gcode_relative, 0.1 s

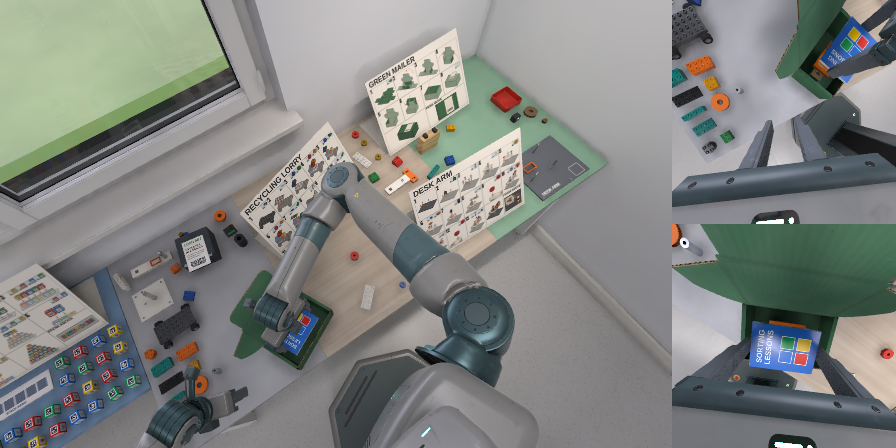R 440 -67 132, 0 -1 -100, 4 -100 1, 119. L 462 156 181, 1 -22 -98, -67 -72 15, 40. Base. Camera 181 -49 1197, 29 -31 -91, -84 -54 -8

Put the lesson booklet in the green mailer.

T1 G91 G1 X0.2 Y-0.8 Z0.0 A0.2 B0.1 C0.0 S109.1
T2 G91 G1 X-0.2 Y-1.0 Z0.3 A0.1 B0.0 C0.0 S40.1
M100 (base) 0.0 -0.7 0.0
